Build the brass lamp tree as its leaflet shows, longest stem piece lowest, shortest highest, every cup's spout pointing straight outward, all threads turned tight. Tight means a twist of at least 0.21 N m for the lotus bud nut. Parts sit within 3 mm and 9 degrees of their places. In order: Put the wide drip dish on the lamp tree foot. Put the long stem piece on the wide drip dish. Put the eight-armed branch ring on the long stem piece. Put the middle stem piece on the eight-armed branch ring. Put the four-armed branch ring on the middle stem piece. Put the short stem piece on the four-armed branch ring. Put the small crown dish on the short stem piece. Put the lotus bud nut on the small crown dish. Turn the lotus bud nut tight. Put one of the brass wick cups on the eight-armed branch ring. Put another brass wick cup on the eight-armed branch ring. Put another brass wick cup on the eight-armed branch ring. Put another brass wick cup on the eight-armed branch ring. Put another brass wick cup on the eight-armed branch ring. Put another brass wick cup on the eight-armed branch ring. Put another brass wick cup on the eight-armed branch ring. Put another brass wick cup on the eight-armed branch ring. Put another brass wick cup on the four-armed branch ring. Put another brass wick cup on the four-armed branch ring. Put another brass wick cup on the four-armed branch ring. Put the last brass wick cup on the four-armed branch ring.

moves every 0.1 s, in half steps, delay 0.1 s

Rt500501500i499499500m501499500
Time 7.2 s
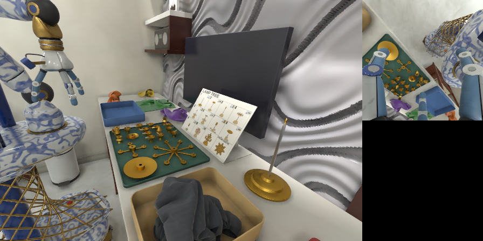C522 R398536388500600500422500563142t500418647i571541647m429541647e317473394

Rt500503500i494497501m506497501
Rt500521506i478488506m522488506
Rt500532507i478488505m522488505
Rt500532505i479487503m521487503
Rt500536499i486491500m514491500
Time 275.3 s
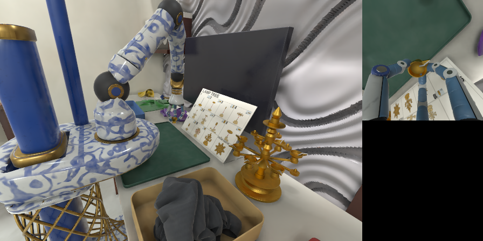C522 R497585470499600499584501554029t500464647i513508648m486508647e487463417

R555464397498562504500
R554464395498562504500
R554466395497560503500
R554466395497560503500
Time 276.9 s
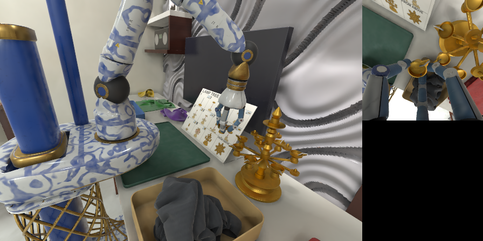C522 R544556378495599512531513406029t500464647i513508648m486508647e478451376

R557476398502556501500
R562482400500558500500
R570492403498558499500e545536464
R580506414496560498500e555546466
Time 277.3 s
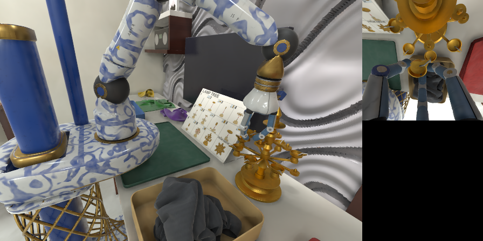C522 R561553354501599514482514403029t500464647i513508648m486508647e487458368

R590520429494560500500
R596532451491558501500
R598542471488552502500
R587546499488540504500
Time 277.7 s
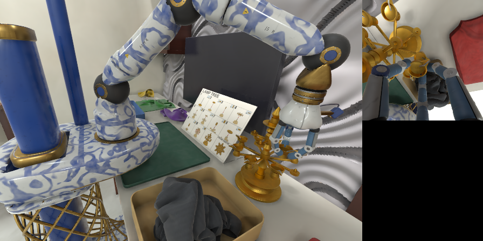C522 R581560344502600507444507418029t500464647i513508648m486508647e504474365

R571546522487526505500
R547536532490514504500
R527526528493504501500
R512512518
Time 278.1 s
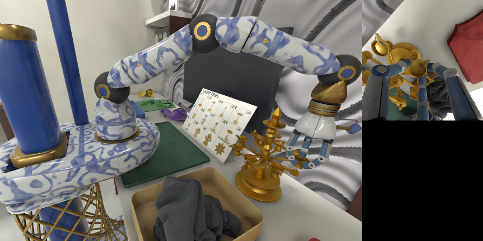C522 R590567348499600501436500423029t500464647i513508648m486508647e514487370

R503504508498500499500
hold
hold
hold
hold
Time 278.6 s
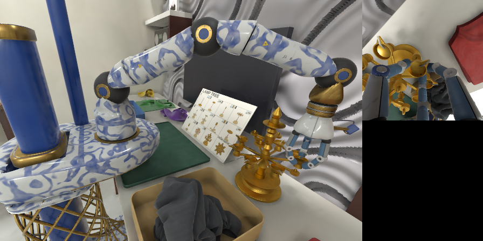C522 R590567349499600500436500423029t500464647i513508648m486508647e514487370

hold
R501500503500498500500
R502504505501496498500
R504510506499494497500
R502512505499494497500
R502514505
